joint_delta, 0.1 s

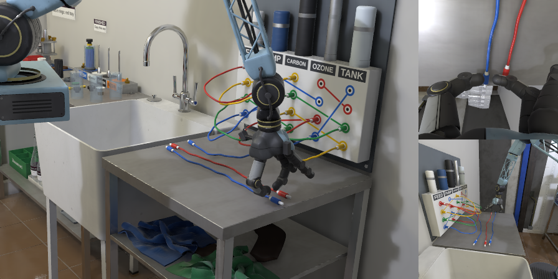R joints 17 49 -1 109 12 15 -48, 680 -189 879, 13 1 -99, 94 31 12, 15, tips 0 -20 158, 30 125 157, 0 18 160, -30 125 157. Torso joints 633. Base. Camera -33 -1335 1436, 40 87 -30, 91 -40 5

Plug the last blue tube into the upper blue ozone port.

R506518507496500483497500t500500500i500501500m500500500r500499501 B500500500
